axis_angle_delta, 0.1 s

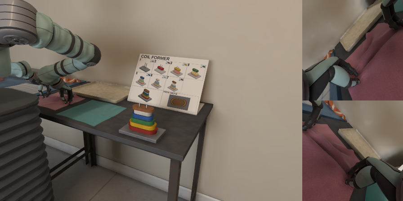R 430 50 13, 1 0 -100, 100 -1 1, 7, tips 12 30 105, 18 53 105, 3 47 106. L 429 232 13, 1 0 -100, -100 1 -1, 12, tips 12 -30 105, 18 -47 105, 4 -64 106. Base. Camera -290 -825 407, 85 41 -34, 45 -89 3

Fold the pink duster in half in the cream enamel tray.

right position: -0.1 0.0 -0.2; rotation: 0.13 0.97 -0.20 0.3; gripper: 0.0; thumb: 0.0 0.5 0.0; index: 0.0 0.0 0.0; middle: 0.0 -0.1 -0.1
left position: 0.0 0.0 -0.2; rotation: 0.19 0.98 -0.05 0.1; gripper: 0.0; thumb: 0.0 -0.5 0.0; middle: 0.0 0.1 0.0
